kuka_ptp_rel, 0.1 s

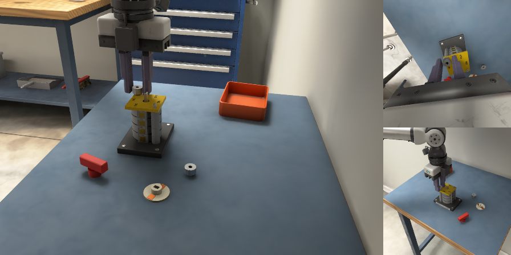R joints -24 99 93 105 82 85 -144, 674 -239 98, 0 0 -100, 89 -46 0, 24. Torso joints 614. Camera 627 -784 322, 23 84 -49, 97 -25 3

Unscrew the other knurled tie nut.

PTP_REL {A1 -0.01, A2 -0.34, A3 -0.29, A4 0.07, A5 0.29, A6 0.34, A7 11.75}
